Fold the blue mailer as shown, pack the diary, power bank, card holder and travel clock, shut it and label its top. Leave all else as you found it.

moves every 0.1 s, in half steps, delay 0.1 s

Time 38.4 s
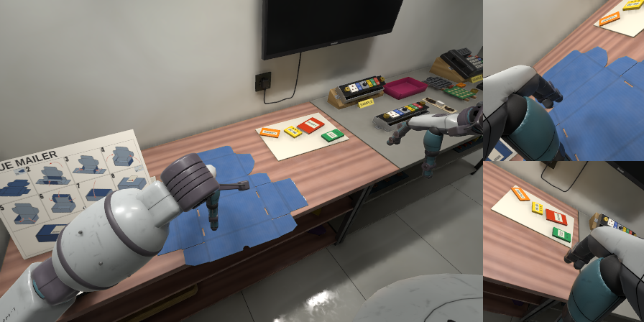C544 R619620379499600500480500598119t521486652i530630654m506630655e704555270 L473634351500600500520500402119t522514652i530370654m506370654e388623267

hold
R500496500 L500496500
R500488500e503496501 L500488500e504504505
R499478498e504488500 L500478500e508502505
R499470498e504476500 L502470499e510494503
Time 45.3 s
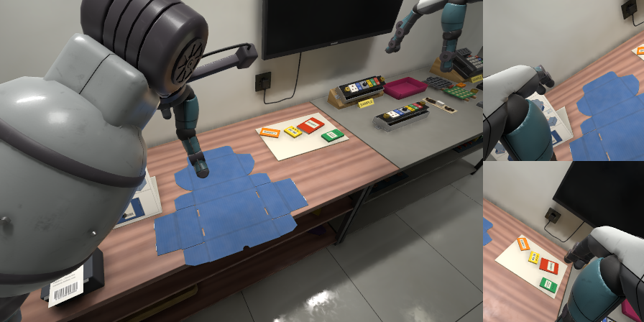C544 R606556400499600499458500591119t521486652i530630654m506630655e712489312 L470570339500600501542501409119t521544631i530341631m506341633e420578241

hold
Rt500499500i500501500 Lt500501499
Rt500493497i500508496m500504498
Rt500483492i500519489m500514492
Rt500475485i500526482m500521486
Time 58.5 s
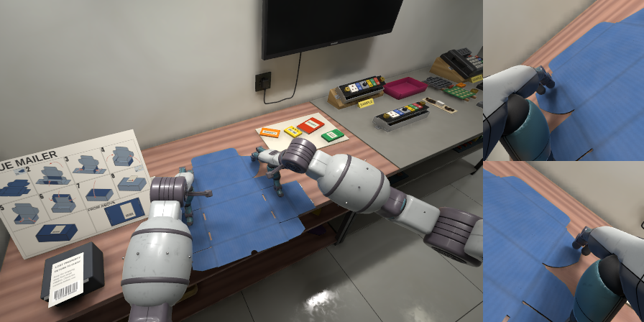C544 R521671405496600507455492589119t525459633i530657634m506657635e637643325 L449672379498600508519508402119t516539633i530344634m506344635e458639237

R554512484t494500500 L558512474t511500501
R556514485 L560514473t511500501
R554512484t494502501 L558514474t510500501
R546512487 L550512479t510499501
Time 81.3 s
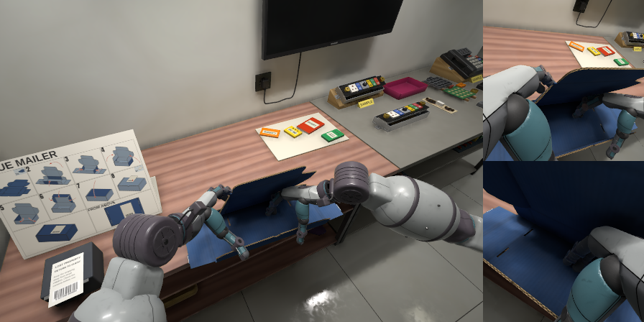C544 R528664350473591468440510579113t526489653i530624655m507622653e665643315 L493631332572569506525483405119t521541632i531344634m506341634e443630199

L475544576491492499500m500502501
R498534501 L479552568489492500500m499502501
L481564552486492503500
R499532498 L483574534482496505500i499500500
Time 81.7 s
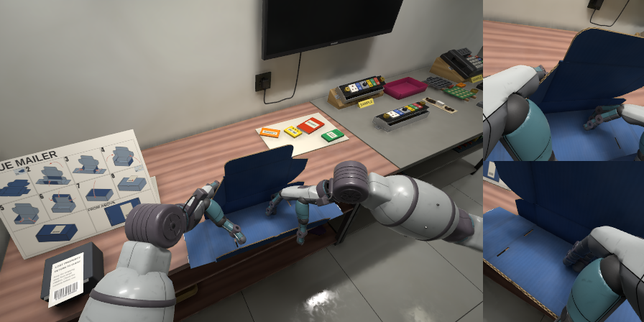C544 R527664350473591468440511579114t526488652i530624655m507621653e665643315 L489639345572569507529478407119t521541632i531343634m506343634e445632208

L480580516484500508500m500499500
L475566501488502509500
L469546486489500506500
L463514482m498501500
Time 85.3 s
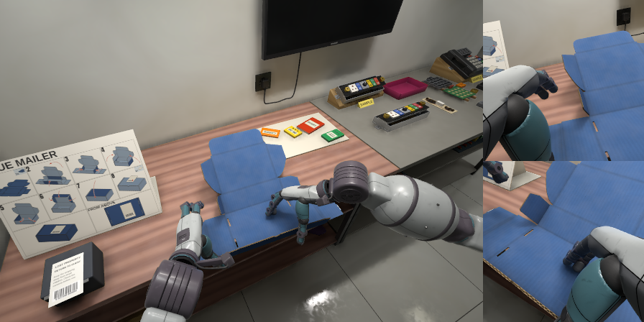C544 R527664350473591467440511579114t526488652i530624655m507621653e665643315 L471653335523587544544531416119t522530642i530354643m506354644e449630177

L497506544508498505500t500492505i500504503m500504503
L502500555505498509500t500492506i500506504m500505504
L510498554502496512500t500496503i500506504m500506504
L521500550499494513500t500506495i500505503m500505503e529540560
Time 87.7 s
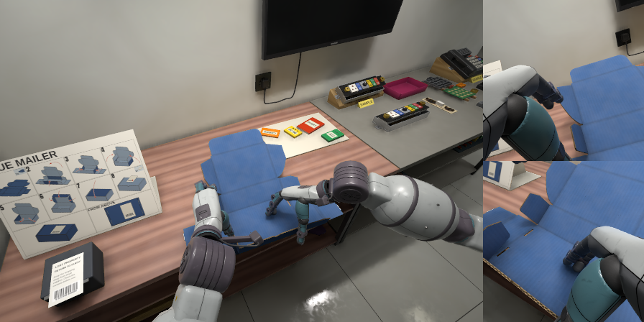C544 R527664350473591468440511579114t526488652i530624655m507621653e665643315 L477640348510586551541543420119t522512653i530373654m506372655e455640191

L455516438520528490500
L450520429526530490500
L451526433536524493500
L458532439541518495500
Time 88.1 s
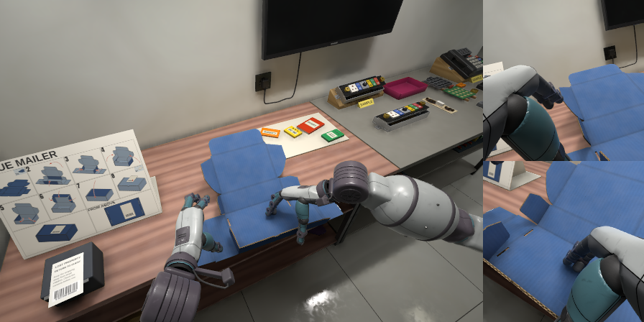C544 R527664350473591468440511579114t526488652i530624655m507621653e665643315 L469642334524576561528554421119t522512652i530373654m506372655e444621166

L461536442544516496500
L461538448544514498500
L470558466539510500500
L482576487529506502500
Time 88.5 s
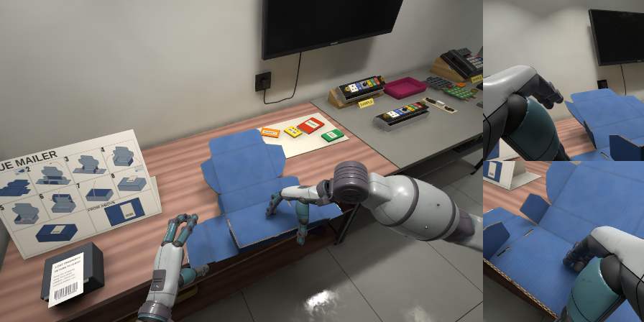C544 R527664350473591468440511579114t526488652i530624655m507621653e665643315 L462646324532556576521574437119t522512652i530373654m506372655e446616157

L492574501520502503500
L497558508512500504500
L497540520505500502500
L498522535
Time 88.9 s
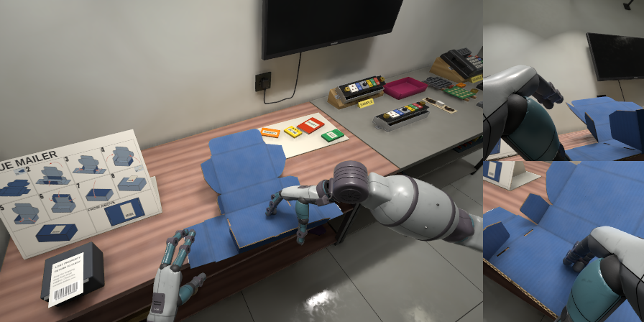C544 R527664350473591468440511579114t526488652i530624655m507621653e665643315 L460661323532543584518585450119t522512652i530373654m506372655e452626161

L498504539
L497488537
L494474530493500498500
L492462524487502494500
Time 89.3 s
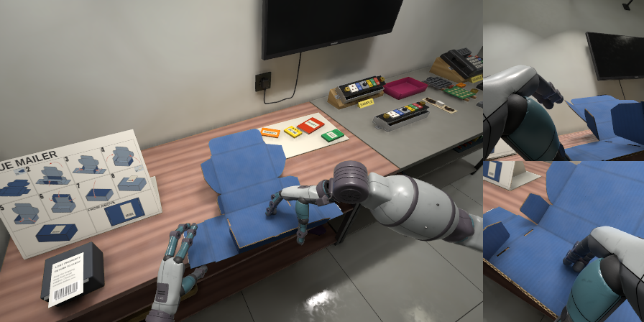C544 R527664350473591468440511579114t526488652i530624655m507621653e665643315 L460661330533542584518585451119t522512652i530373654m506372655e452628166

L492448529478504487500
L492442535469502480500
L494444541460502474500t498495501
L495452538458500473500
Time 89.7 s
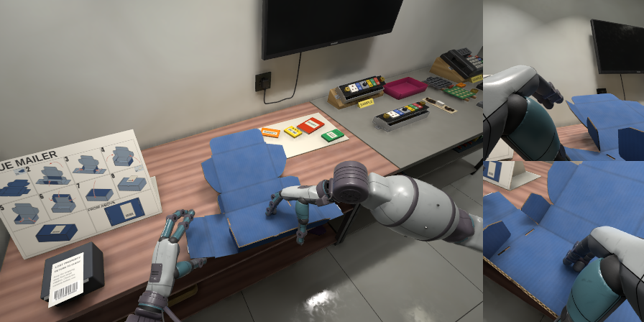C544 R527664350473591468440511580114t527488652i530624655m507622653e665643315 L459649336540553575526571435119t524516651i530373654m506372655e437614171

L495464532461498476500t496493502
L498476529467496480500t497493502
L497482527468496482500t498493502
L498486524470498483500
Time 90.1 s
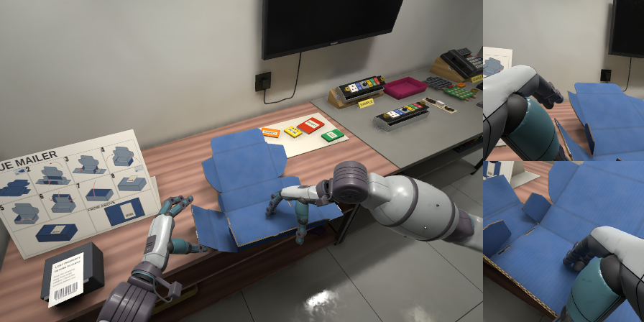C544 R527664350473591468440510580114t527489652i530624655m507622653e665643315 L460643341548563561537549421119t520513652i530373654m506372655e428601178

L498488522473498487500t501496501e467444538
L499494515481498490500t502497501e483472523
Lt503498501e493488511
hold
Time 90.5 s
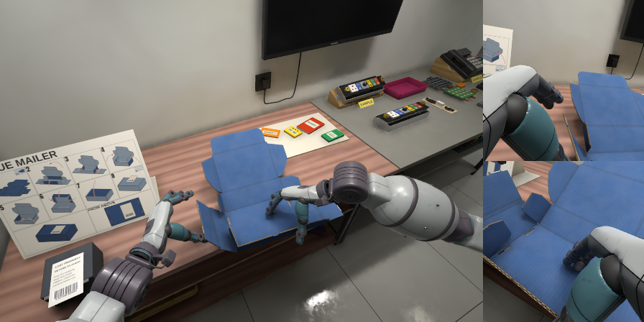C544 R527664350473591468440510580114t527489652i530624655m507622653e665643315 L460640344554567550542530414116t519509653i530373654m506372655e421590186

Lt504500500
hold
Lt503501500
Lt503502500
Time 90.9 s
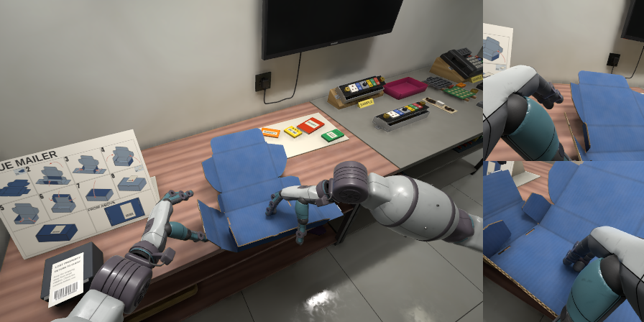C544 R527664350473591468440510580114t527489652i530624655m507622653e665643315 L460640344554567550542530414116t521509653i530373654m506372655e421590186

L499504513495500498500t503502499
L498506533486500492500
L495510555480500486500t502501499e490498564
L494512575471500481500e499522582
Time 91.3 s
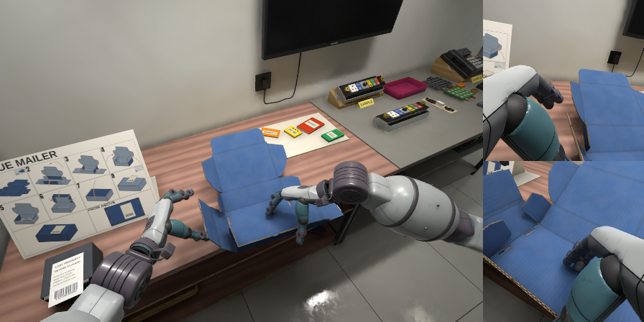C544 R527664350473591468440510580114t527489653i530624655m507623653e665643315 L460641348557568546543523413119t523513652i530373654m506372655e419588193

L498518574464498477500t501498500
L499520558460492474500t501496501
L499526541457486476500t501493502
L498528533455484477500
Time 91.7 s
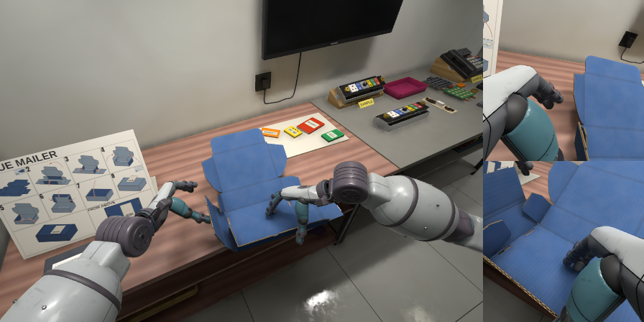C544 R527664350473591468440510580114t527489652i530624655m507622653e665643315 L460644360568567530547491412119t522512652i530373654m506372655e420594210

L497528531455482477500t501495501
L498530533455482477500t501498500
L500530539459488477500e514508576
L502532551469500475500e522516586
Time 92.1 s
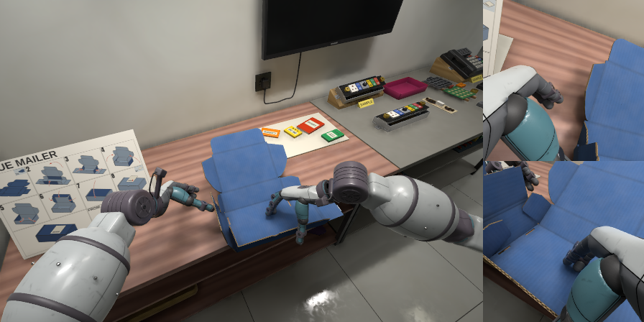C544 R527664350473591468440510580114t527489653i530624655m507622653e665643315 L460649365577562519552459425113t522506653i530373654m506372655e422596221

L508528550482516475500
L521520539496532474500
L525508527506536476500
L522506517506532483500
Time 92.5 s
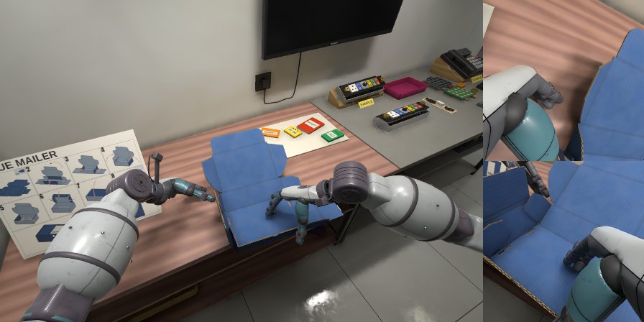C544 R527664350473591468440510580114t527489652i530624655m507622653e665643315 L464653374589545499529439426114t522507653i530373654m506372655e430603242

L516502513508524488500
L513498512513520495500
L512494508520522501500
L515486505529524504500t500501500
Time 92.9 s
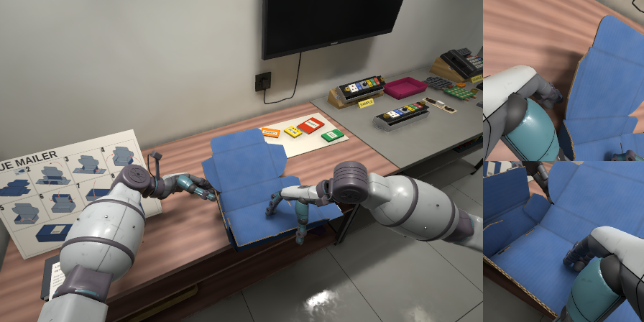C544 R527664350473591468440510580114t527489652i530624655m507622653e665643315 L468652375591539485510445417113t523506653i530373654m506372655e435606249

L519482493534522506500t500501500
L522480473538514511500t499501500e483508444
L524476457540506515500
L530476444538498516500
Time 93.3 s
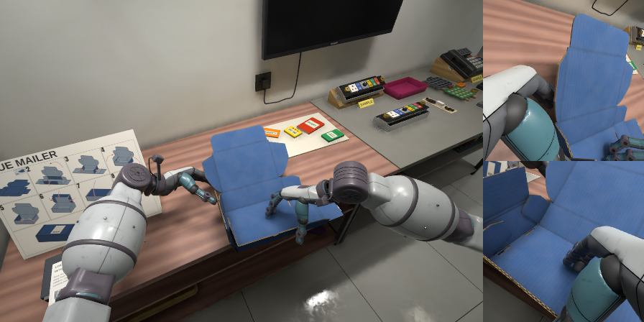C544 R527664351473591468440510580113t527489652i530624655m507621653e665643315 L471649373586548483501465406113t523506653i528373654m506372655e434608244

L533480440531492514500i503498500
L537484441523484510500
L538488447515480507500
L533494458510480503500t501502500i503500500
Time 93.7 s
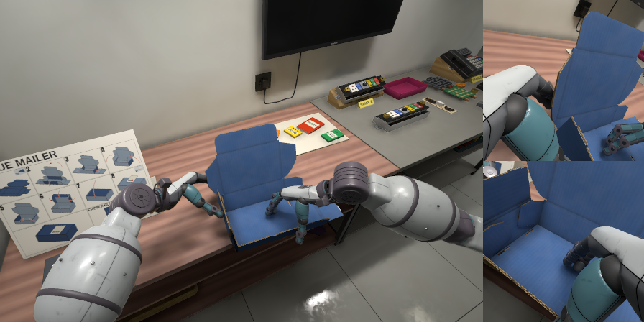C544 R527664351473591469440509580112t526490653i530624655m507621653e666643315 L477644360579561504513490401113t521505653i528371654m506372655e426606216

L526498473504486500500i503501501
Li503501501
L506502500t502502499i503502501
hold
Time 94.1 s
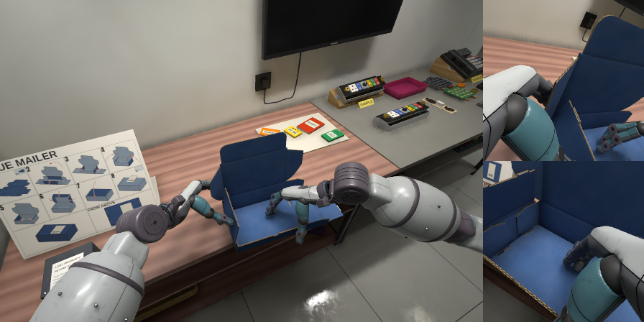C544 R527664350472591469440509580112t526490653i530624655m507621653e666643315 L480643355577562513522494403114t521505653i530370653m506372655e425604210

Li503502501
hold
hold
Li502502501
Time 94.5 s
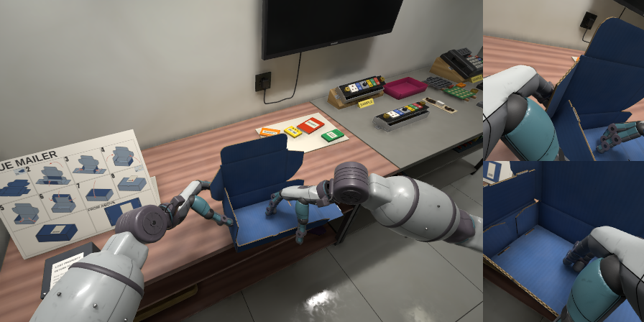C544 R527664351473591469440509580112t526490653i530624655m507621653e666643315 L480643355577562513522494403114t522506652i530372654m506372655e425605210

hold
hold
hold
L510502503503492501500t501497502i502503501m500503500
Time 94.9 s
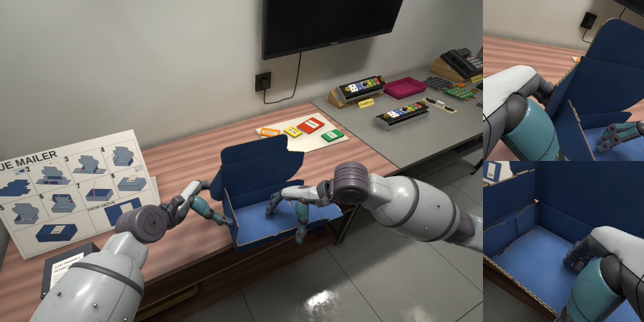C544 R527664351473591469440509580112t526490653i530624655m507621653e666643315 L480643355577562513522494403113t522506652i530373655m506372655e425605210

L517502504508482503500t500498502i501500500m500501500e493488481
L519502504510478503500t499499501i500498499m500504500
L519502504510478503500t499495501i500499500m499500500
L519506504514476503500t500492501i500502501m500501500
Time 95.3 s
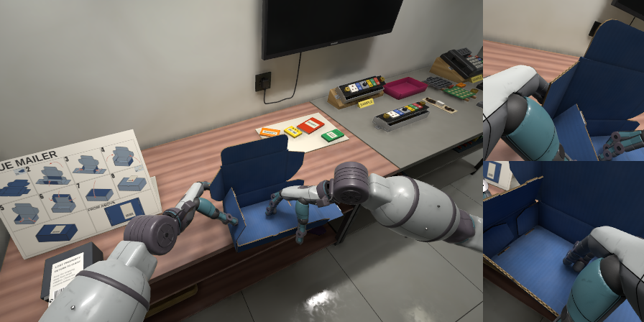C544 R527664351473591469440509580112t526490653i530624655m507621653e666643315 L482643356573563528536499407112t521507653i529374655m506375655e424603206

L520510503519474506500
L518512502521472505500
L513514501519470506500e567596455
L507514502517466506500e579600459
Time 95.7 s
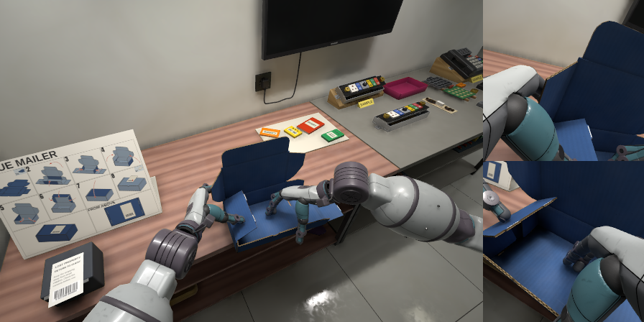C544 R527664350473591469440509580112t526490653i530624655m507621653e666643315 L484645357563561549553512416105t522501654i529376655m506374655e433617198

L497510503512460504500t500497500e596612466
L489508504505454502500t499497500m500501500e614620478
R499530496 L486506503500450504500t499496500i500499500e622614494
L485504501494448507500t499497500i500501500m500502500e619600510
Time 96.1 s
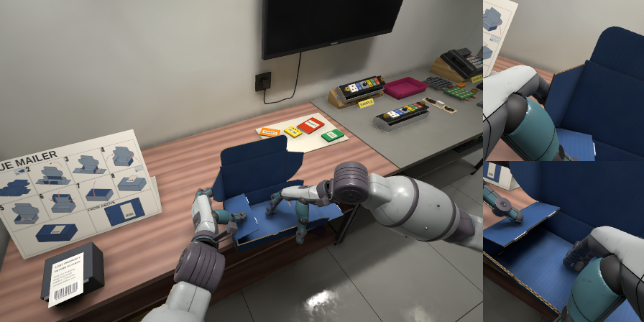C544 R527664350473591468440510579111t525491653i530624655m507622653e665643315 L482645357543560567576517437101t523499654i529378656m506375655e454639194

L489506500489450506500t499497500i500502500m500502500
R499532496 L491504499488450507500t498496500i500503500m500503500
L495502498486452508500t498495500i500503500m500504500
L498502494483454506500t498506499i500496499m500501500e584548562
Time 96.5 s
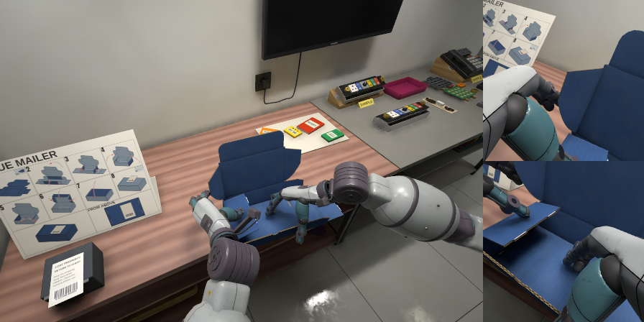C544 R527664350473591469440510579111t525491653i530624655m507622653e665643315 L478646356516568572592516465095t523495654i529381656m506378655e475654201

R499532496 L503502490479456506500i500498499m500503500
L506502487476458505500t498506499i500500499m500504500
L509504490484474504500
L507504495496492501500t498501499i500503499m500504500
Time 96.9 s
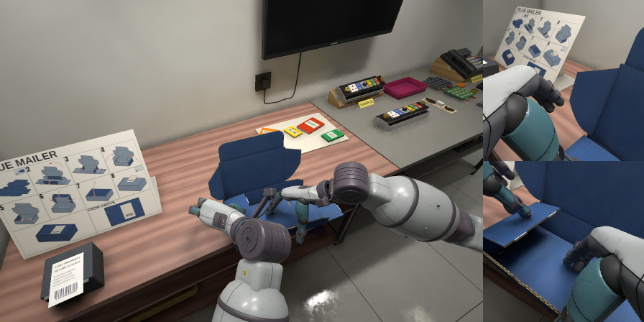C544 R527664351473591469440509579111t525491653i530624655m507621653e665643315 L478646352497577564598515487097t523498654i529380655m506381655e486660212

L504506494504502500500t498499500i500503500m500504500
L506506493508504499500t498498500i500504500m500505500e492498469
L508508493510506498500t497497500i500505500m500505500
L509508495512506498500t497498499m500505500
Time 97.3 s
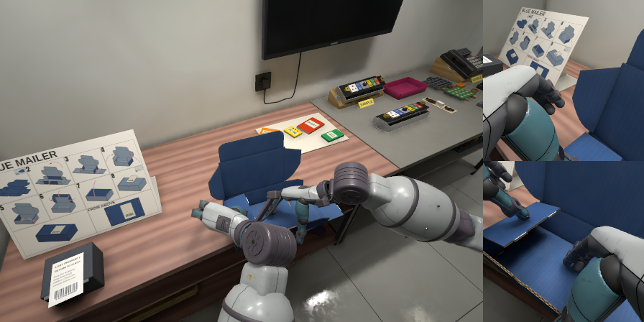C544 R527664351473591469440509579111t525491653i530624655m507621653e665643315 L480646351498574567598515487088t524495654i529385655m506387655e488660209

L508508493511506496500t497498499i500504500m500505500
L508506493509506496500t497498499i500505500m500505500
L508508493510506498500t498497500m500505500
L509508495512506498500t498497500i500504500m500505500
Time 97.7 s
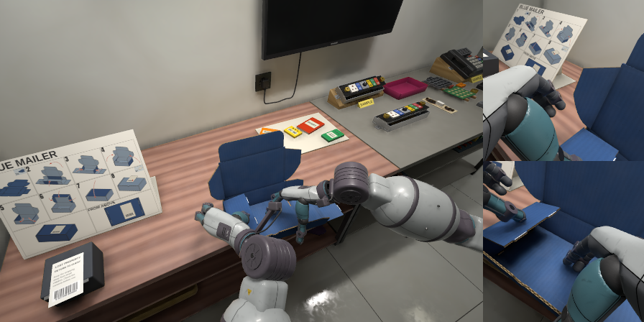C544 R527664351473591469440509579111t525491653i530624655m507621653e666643315 L482647349502569572598514484076t524489653i529391655m506393655e488660202

L508508493512506498500t498497500i501505500m500505500
L506506493510506498500t497497500m500505500
L505506496508506499500i500505500
L504506499507504497500t497501500i499500500m499500500
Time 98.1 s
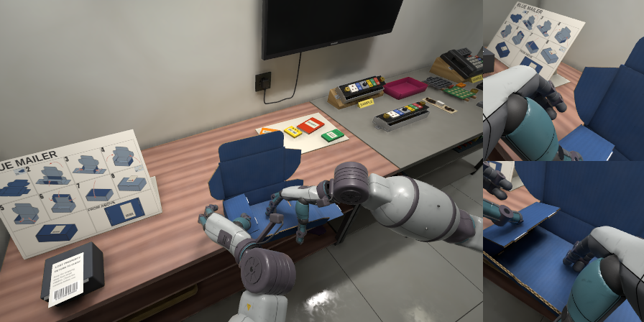C544 R527664350473591469440509579111t525491653i530624655m507621653e666643315 L484647347506564577597514480066t524484653i530396655m506399655e487659195

L502506499504502499500t498495500i500504500m500502500
Lt498488499i500509500m500505499
Lt499483498i500512499m500507499
Lt497505500i500500499m500499500
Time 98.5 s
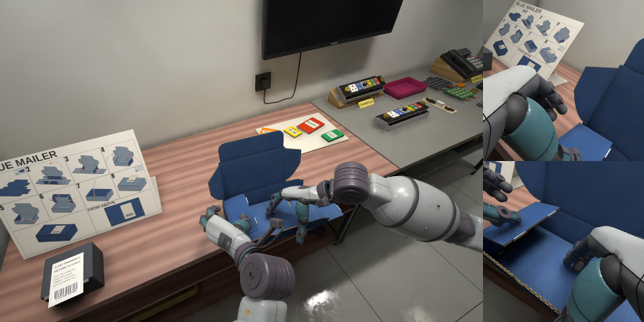C544 R527664350473591469440509579111t525491653i530624655m507622653e665643315 L484647347507562578597514480049t524473653i530404655m506403654e488659194

Lt497513501i500495500
Lt496519501
Lt496515500
L501504504t496512499
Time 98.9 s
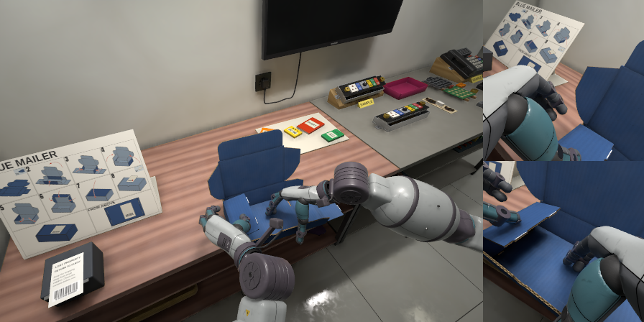C544 R527664350473591469440509580111t525491653i530624655m507621653e665643315 L484647347507562578597514480061t523482653i530400654m506400654e487659194

Lt496510499
hold
Lt496506500
L499510503497496486500t496504500e500502506
